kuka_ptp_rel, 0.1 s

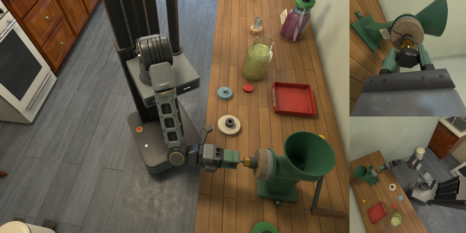R joints 11 46 93 108 76 -52, 652 65 175, 55 83 1, 0 -1 100, 46. Torso joints 511. Base. Camera 836 -194 890, -51 18 -84, 41 91 -5

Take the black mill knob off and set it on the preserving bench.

PTP_REL {A1 0.53, A2 -0.69, A3 1.06, A4 -1.00, A5 -0.41, A6 -0.17}
GRIP(34.7)
